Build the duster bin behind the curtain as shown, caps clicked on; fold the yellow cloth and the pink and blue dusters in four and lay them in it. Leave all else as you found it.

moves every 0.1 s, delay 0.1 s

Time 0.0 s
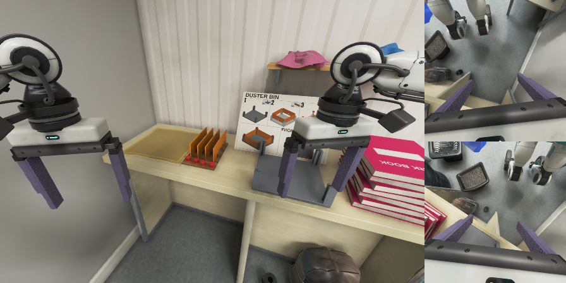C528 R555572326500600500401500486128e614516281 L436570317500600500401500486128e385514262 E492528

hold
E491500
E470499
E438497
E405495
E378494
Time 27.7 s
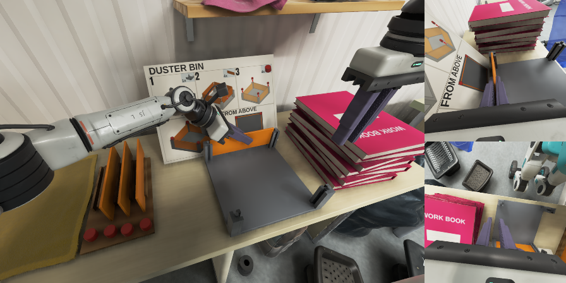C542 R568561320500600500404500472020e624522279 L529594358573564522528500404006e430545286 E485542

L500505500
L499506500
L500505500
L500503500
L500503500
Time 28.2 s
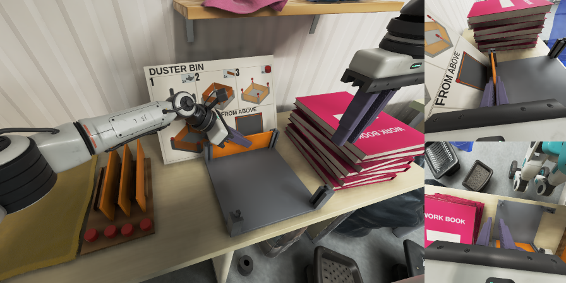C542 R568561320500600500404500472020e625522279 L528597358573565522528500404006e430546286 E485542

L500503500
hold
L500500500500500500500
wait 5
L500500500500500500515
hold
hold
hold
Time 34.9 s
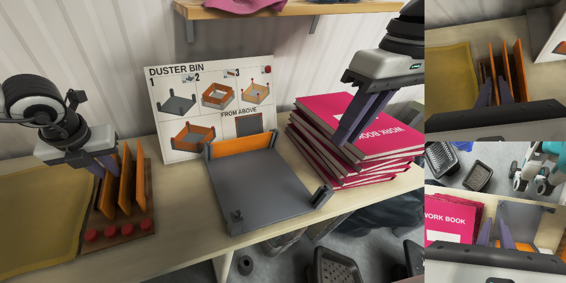C542 R568562320500600500404500472020e625522279 L428597325493597524596500530021e388505255 E485542

L501505500
L500505500
L500505500e498506501
L500504500e498505501
Le499502500
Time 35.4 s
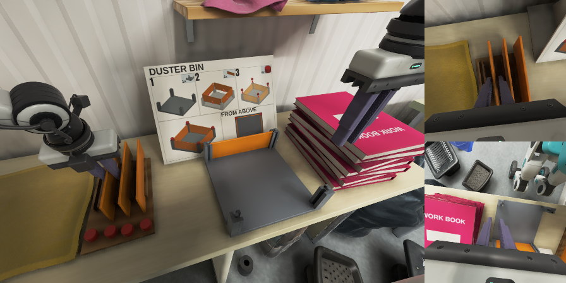C542 R568561320500600500404500472020e625522279 L429600325493597524596500530021e388507256 E485542

hold
hold
L500499500501500500480
hold
hold
hold
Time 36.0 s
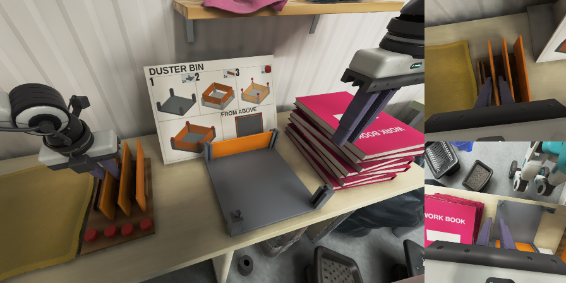C542 R568561320500600500404500472020e625522279 L429600325493597525596499530021e387507255 E485542

hold
hold
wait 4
L500493500
L500485501
L500476500499500501500
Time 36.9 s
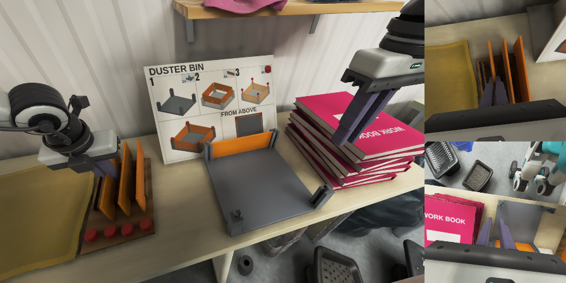C542 R568561320500600500404500472020e625522279 L429599325493596525596499530006e387507255 E485542

L500469500
L502460500
L507457498
L522468494
L538483490
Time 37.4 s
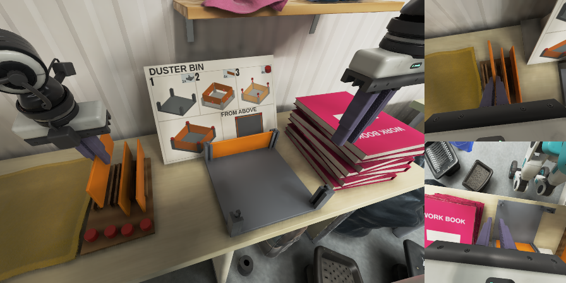C542 R568561320500600500404500472020e625522279 L430581325492597525596500530006e388500251 E485542

L546493488e525484513
L548496488500501500500e527485514
L549497489e529488515
L548498491e531490516
L548499497e534493518
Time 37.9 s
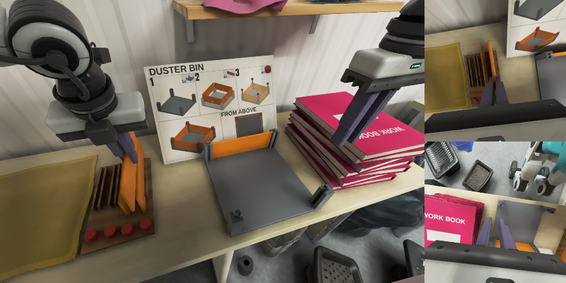C542 R568561320500600500404500472020e625522279 L454575319492597525596501529006e402492258 E485542

L549500502500501499500e537496519
L549501504
L549500506
L549501506
L548501506
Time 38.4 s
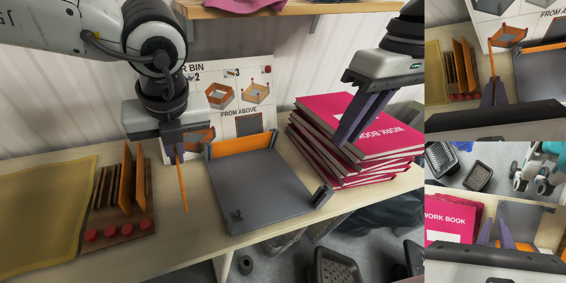C542 R568561320500600500404500472020e625522279 L480575320492597524596501528006e423490268 E485542

L542502505
L534503504
L522507503
L513509502
L506506501500500500500
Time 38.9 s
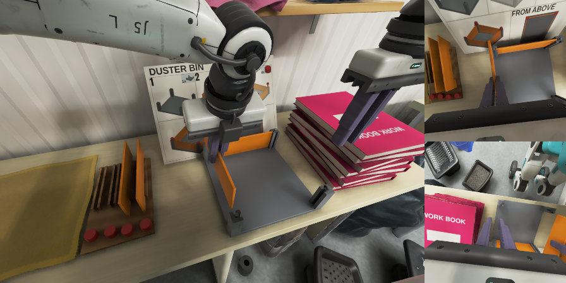C542 R568561320500600500404500472020e624522279 L501577322492597524596501528006e441494274 E485542

hold
hold
L499500500
hold
hold
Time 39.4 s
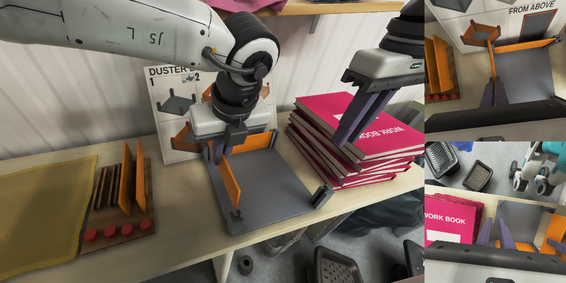C542 R568561320500600500404500472020e625522279 L502579322492597524596501528006e442495274 E485542

L500500499
L500501499
L499502499501500499500
L499503499
L500503500500500500500
L501504500
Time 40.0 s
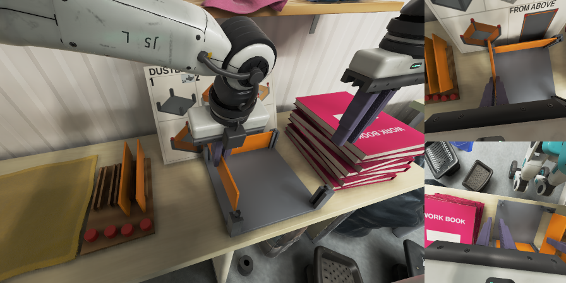C542 R568561320500600500404500472020e625522279 L502580322493597525596500528006e441495274 E485542

L501505500
L500505500
L500505500
L500505500
L500506499
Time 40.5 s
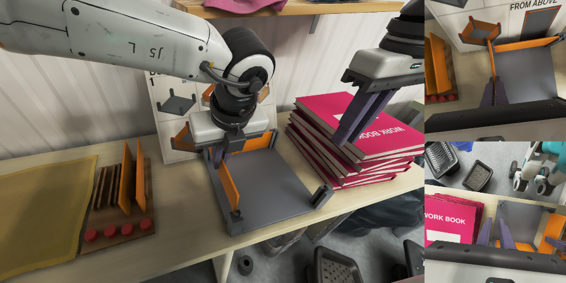C542 R568561320500600500404500472020e625522279 L502583322493597525596500528006e442496275 E485542

L500506499
L500505500
L500505501
L500506500
L500505500
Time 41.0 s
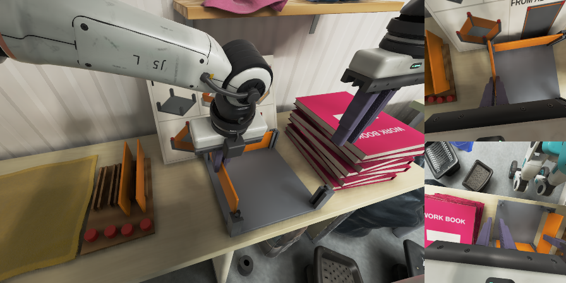C542 R568561320500600500404500472020e625522279 L502586322493597525596500528006e442497276 E485542

L500505500
L500505500
L500505500
L500506500
L500506500
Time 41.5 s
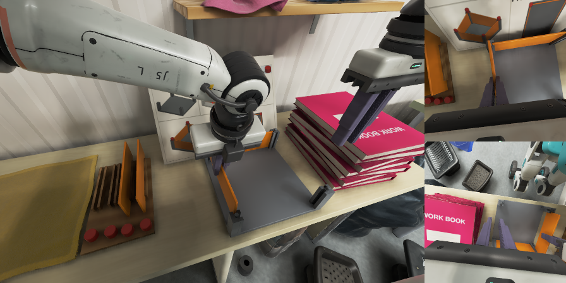C542 R568561320500600500404500472020e625522279 L502589322493597525596500528006e443498276 E485542

L500506500
L500505500
L500505499
L500505499
L500506500
